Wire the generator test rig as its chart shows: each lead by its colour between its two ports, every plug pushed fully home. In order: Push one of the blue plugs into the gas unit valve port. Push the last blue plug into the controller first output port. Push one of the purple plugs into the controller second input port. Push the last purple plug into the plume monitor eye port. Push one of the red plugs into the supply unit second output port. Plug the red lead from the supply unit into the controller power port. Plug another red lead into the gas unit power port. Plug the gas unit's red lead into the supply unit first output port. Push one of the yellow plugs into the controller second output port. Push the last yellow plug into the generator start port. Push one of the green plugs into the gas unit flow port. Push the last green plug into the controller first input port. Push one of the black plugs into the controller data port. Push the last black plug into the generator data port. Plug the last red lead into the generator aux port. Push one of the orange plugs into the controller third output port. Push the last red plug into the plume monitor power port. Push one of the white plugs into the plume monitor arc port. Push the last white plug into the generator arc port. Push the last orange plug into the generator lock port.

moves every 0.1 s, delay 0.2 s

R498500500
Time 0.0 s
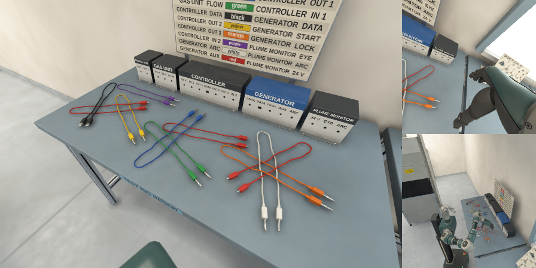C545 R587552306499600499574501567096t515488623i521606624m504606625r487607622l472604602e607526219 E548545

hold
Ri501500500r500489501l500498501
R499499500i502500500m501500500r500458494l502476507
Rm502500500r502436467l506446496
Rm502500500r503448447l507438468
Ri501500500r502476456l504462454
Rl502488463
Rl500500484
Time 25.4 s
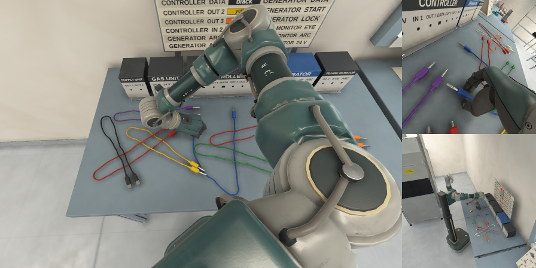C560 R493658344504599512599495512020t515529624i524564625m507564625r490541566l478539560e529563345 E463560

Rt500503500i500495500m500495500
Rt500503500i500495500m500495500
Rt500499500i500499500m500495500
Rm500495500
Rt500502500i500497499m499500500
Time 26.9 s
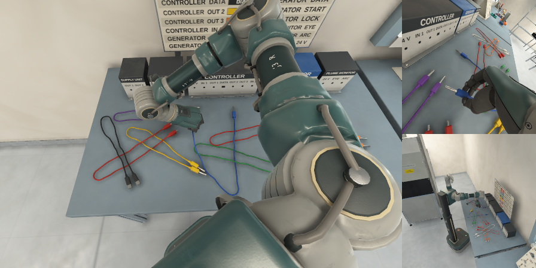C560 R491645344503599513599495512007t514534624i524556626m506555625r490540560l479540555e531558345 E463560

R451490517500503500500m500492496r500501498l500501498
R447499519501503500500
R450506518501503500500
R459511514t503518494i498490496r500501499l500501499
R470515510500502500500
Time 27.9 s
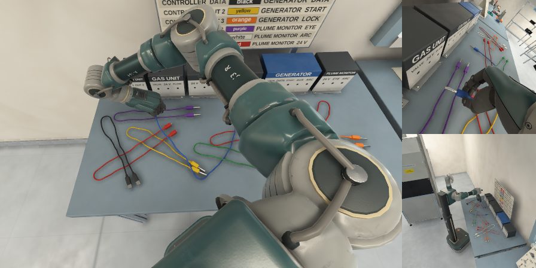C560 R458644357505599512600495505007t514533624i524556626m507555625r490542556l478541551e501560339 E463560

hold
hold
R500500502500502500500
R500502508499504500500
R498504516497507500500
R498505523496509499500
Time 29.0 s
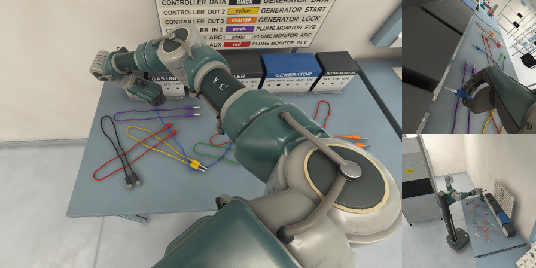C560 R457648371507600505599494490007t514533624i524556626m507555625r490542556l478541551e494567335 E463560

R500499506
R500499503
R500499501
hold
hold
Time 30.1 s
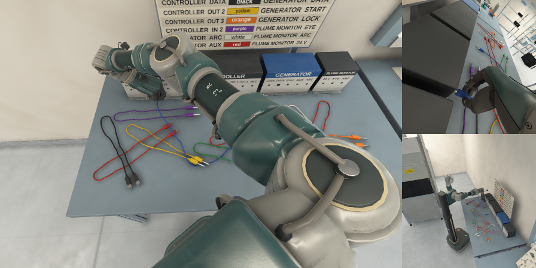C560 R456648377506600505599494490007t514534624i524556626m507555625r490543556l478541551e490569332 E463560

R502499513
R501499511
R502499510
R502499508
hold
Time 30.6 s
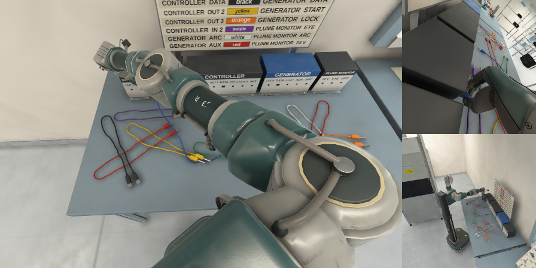C560 R456648382506600504599494490006t513535624i523557626m506556625r489543556l478541551e482574327 E463560

Ri498487495m499489495
hold
hold
hold
hold
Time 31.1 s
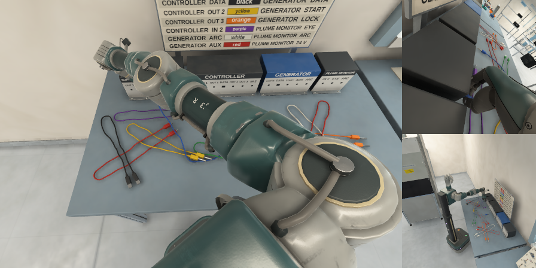C560 R456648383506600505599494490006t512535624i524556626m506556625r489543556l478541551e481575325 E463560

hold
Re492506491
Re487509486
Re488508488
R502498502
R503498503e507497508
R503498503
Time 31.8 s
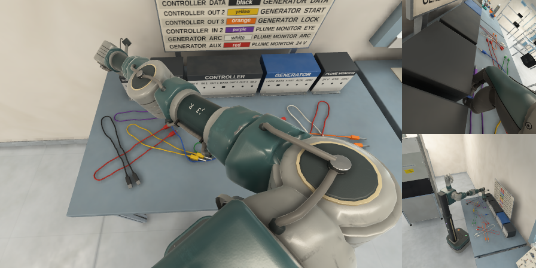C560 R456648383506600505599494490006t513534624i524556626m506555625r489543556l478541551e477578321 E463560

hold
hold
hold
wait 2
Rt504518494i498489496m499491496r500500501e504497505
R502496501t503509497i499497498m500499498l501498502
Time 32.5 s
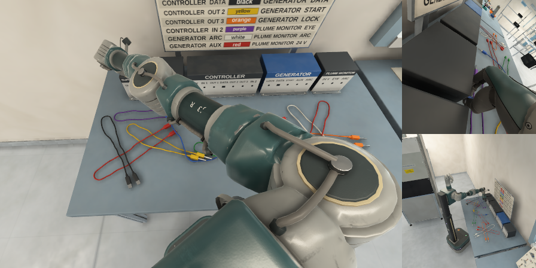C560 R456648383506600505599494490006t512534624i524556626m506555625r489543556l478541551e479576323 E463560

R502493499t503498500i500507500m500507500r501498505l501498505
R503489496t503494500i500509499m501510500r501498509l501498508
R506481489t503493500i500509499m500510500
R509476482t501494500i500505500m500506500
R519477481t500498500m500501500
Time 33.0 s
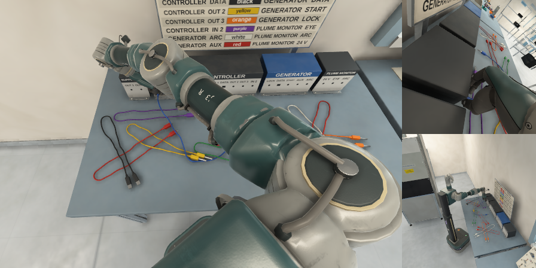C560 R457645382506600506599494490018t515530624i523563625m506563625r490541563l479539557e485570328 E463560

R531483481500499500500e549480523
R545491481501499500500t500501500i500499500e559484521
R555496482501499500500
R561499482501498500500
R562500482
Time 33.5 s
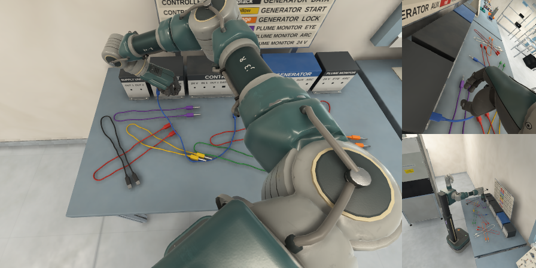C560 R473636373506600508600495492024t515527624i523566625m506566625r491541565l479539559e510556342 E463560

R562500482501498500500
R561500482
R561500482501499499500
R561500483501498499500
R558505483501498499500
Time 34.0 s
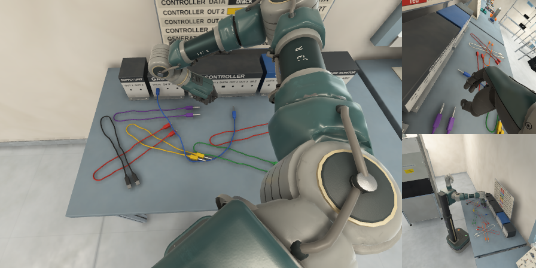C560 R506636364505599510600496495023t515527624i523566625m506566625r491541565l479539559e544551345 E463560

R553510484501499500500
R541519488501499500500
R528527491
R515525495
R506517497
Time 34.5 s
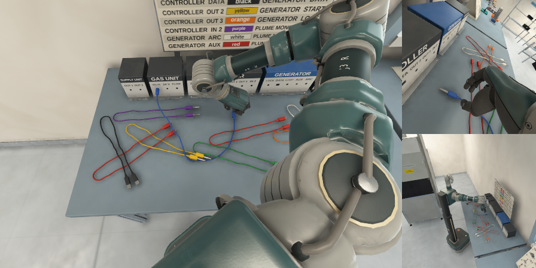C560 R532642358504599513600496498023t515527624i523566625m506566625r491541565l479539559e570552336 E463560

R501508498
hold
hold
hold
hold
R499499499
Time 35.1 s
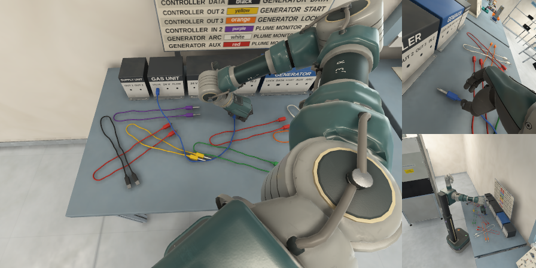C560 R536649357505599513600495498023t515527624i523566625m506566625r491541565l479539559e571555336 E463560

R499499500
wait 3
R499499501500499500500
R499500504500498499500
R498504507500498499500
R498509507500498500500
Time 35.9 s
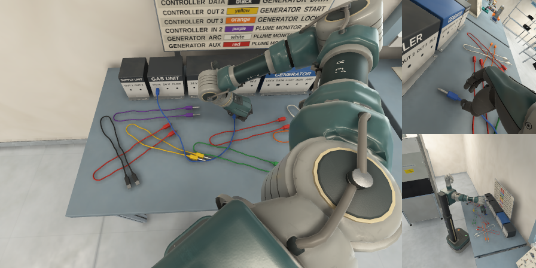C560 R535649357505599513600495498023t515527624i523566625m506566625r491541565l479539559e571555336 E463560

R498514505e497509501
R499516501e496512501
R500514499
R500509499
R500505499
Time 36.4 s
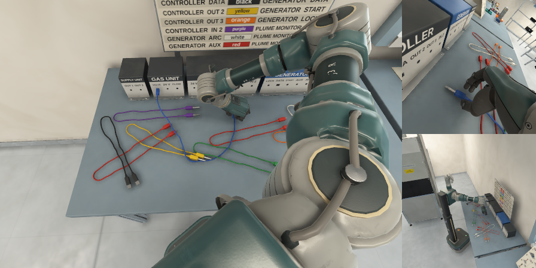C560 R535655360505599512600495501023t515527624i523566625m506566625r491541565l479539559e568559337 E463560

hold
R500500498
hold
hold
hold
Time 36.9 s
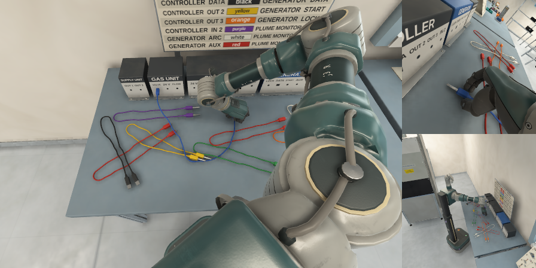C560 R535658360505599512600495501023t515527624i523566625m506566625r491541565l479539559e567560337 E463560

R500500499t500504500i500495500m500495500
R500501499
Rt500504500i500495500m500495500
R500499499t500504500i500495500m500495500
R500493499t500504500i500495500m500495500
R500483499t500504500i500494500m500495500
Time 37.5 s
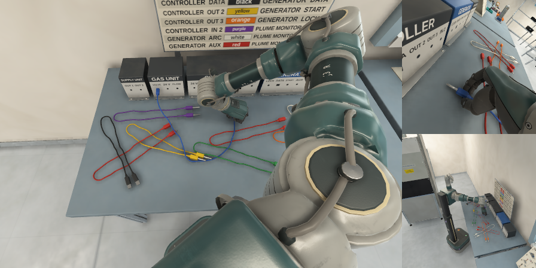C560 R535658361505599513600495501015t515531624i524561626m506560625r491541565l479539559e567560338 E463560

R498468499t500499500i500500499m500495500
R494457499m500495500
R485459500500499499500t500507498i499496499m500499499
R476469502t501515496i499492499m500497498r499500498l500500498
R466486504500498500500t502520493i498489497m499495496r499500497
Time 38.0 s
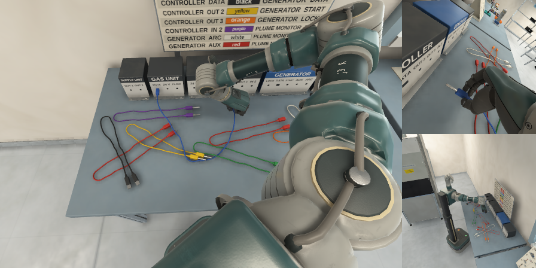C560 R533643361505599513600495501011t515530625i524558625m506554626r491541565l479539559e571556336 E463560

R463502505500498500500i498489496m499493496l501500497
R470513504t503518494r500500497
R480517502500499500500t503517495r500500497l501501497e473504509
R490514500e484503505
R497508499r500501497l500500498e495504501
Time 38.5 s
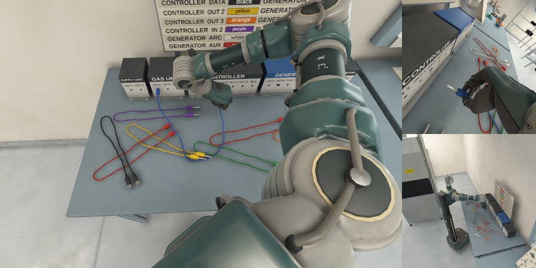C560 R517642363505599512600494504005t514535624i524557626m506554624r490541562l479539556e559556341 E463560

R500504498i497489496m500493497l500500498
hold
Rr500501497l500501498
hold
hold
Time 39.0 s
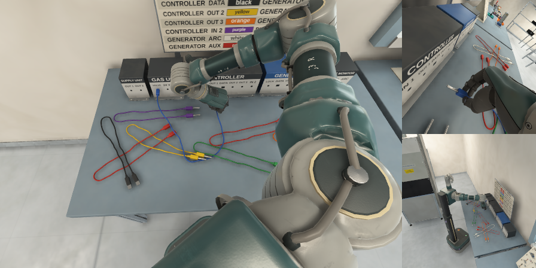C560 R515646363505599512600495505005t514535624i524557626m507554625r490541558l479540553e555558342 E463560

R501499498
R501500496i498488496r500501499l500501499
R502506494
R503513493
R503519493
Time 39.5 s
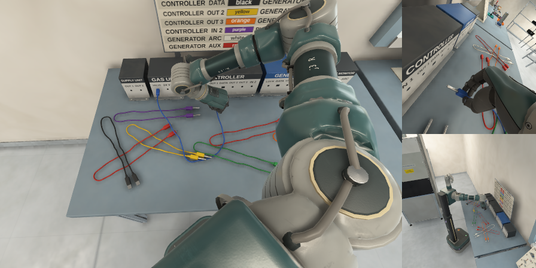C560 R516646363505599512600495505005t514535624i524557626m507554625r490543556l478541551e555558342 E463560

R502523495
R501519497
R500512498
R500505498
hold
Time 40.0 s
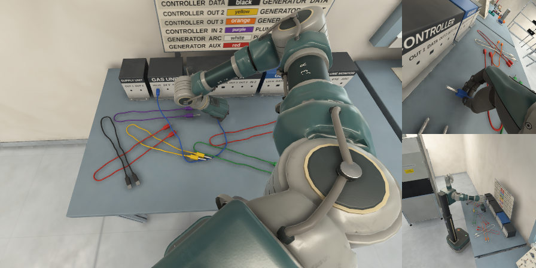C560 R517657361505599512600494505005t514535624i524557626m507554625r490543556l478542551e553562342 E463560

hold
hold
Rt503514496i498492497m499495498
Rt501505499i499497499m500498499
Rt500499500i500501500m500501500
Rt500499500i500501500m500502500
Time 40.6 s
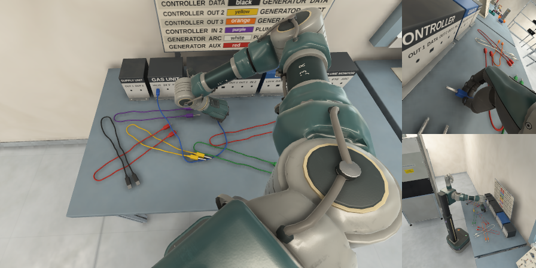C560 R517658360505599512600495505006t514534624i524557626m506554625r490543556l478542551e553563342 E463560

Rt500498500i500502500m500503500
Ri500502499m500503500
Rt501495499i500507499m500508500r500499501l500499501
Rt501494500i499508500m500510501r500499502
Rt501496500i499506500m500508501r500498506l500499504
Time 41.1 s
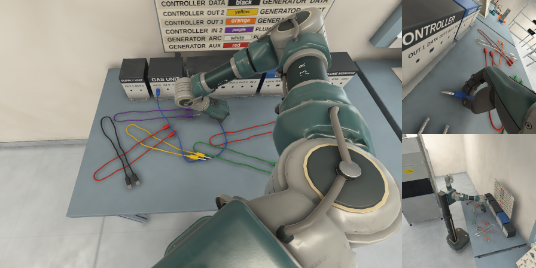C560 R517658360505599512600495505012t513531625i524559626m507557624r490543556l478542551e553563342 E463560

Rt501499500r500499505
R500499499r500499503l501499506
R500496499r500498503
R500492499r500498503l501499504
R500486498i500499500r500499503
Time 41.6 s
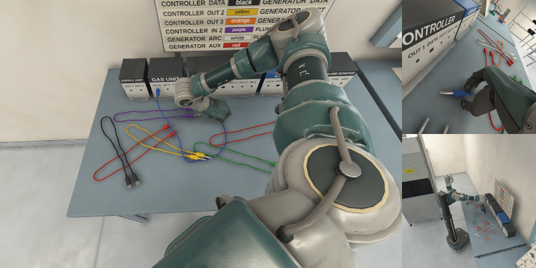C560 R517657360505599512600495505024t515527624i523566626m507566625r490541561l478540556e553563342 E463560

R500483496
R500485493r500501501
R500490491r500501501
R500495492
R500498494r500501501
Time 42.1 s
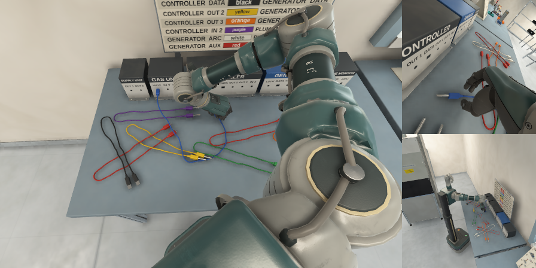C560 R517651359505599512600495505023t515527624i523565626m507566625r490539565l479539559e556560342 E463560

hold
hold
hold
R500499501500494500500
R501500504500487500500
R501501507501479500500
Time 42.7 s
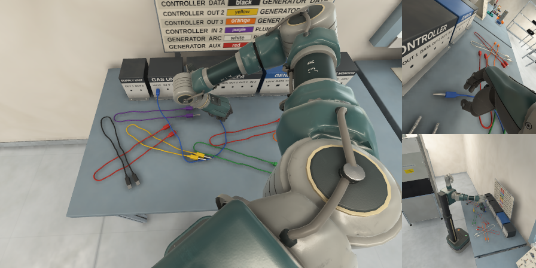C560 R517650357505599512600495505023t515527624i523565626m507566625r490541566l479539559e556560342 E463560

R501502509501473500500
R501507508500476500500
R501512505500483500500
R500515502500492500500e504510498
R500514500
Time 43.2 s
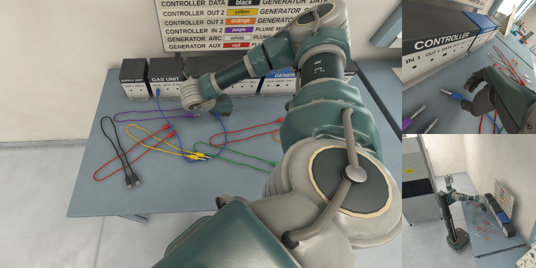C560 R517652362500599513591495541023t515527624i523565626m507566625r490541566l479539559e561559340 E463560

R500511499
R499506499
R500503498
R500502498
hold
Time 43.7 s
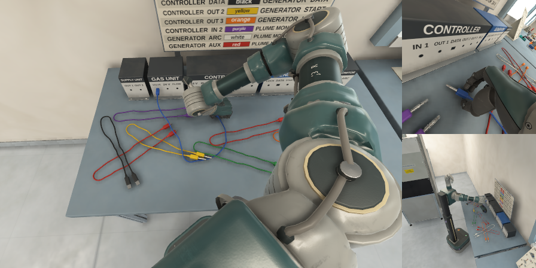C560 R517658362499599513588495547023t515527624i523565626m507566625r490541566l479539559e560562340 E463560

hold
Rt500504500i500494500m500495500
hold
Rt500504500i500494500m500495500
Rt500504500i500494500m500495500
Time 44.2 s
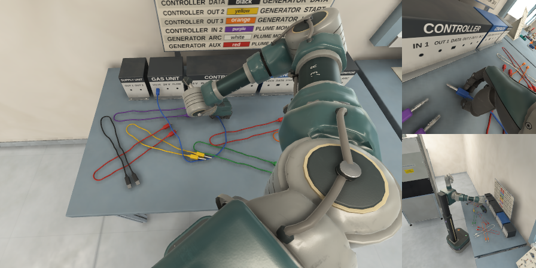C560 R517658363498599513588495547020t515528624i524563626m507564625r490541566l479539559e560562340 E463560

Rt500504500i500494500m500495500
Rt500504500m500495500
Rt500499500i500499499m500495500
Rt500499500m500495500
Rt500502500i500498499m500499500
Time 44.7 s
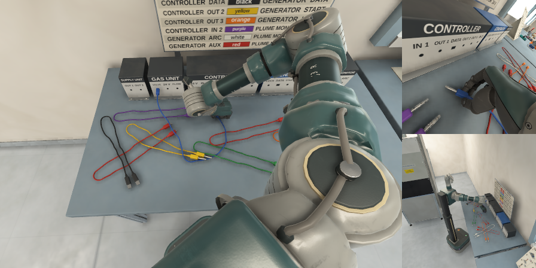C560 R517658363498599513588495547010t515531625i524557627m507556625r490541566l479539559e560562340 E463560

R500501498500499500500t500510498i499494499m499498499r500500499
Rt501517495i498491497m499496497r500500497l500500498
Rt501520493i498489496m499493496l501500497
R500497498i498488496m500492496r500500497
R500489498r500500497l501501497
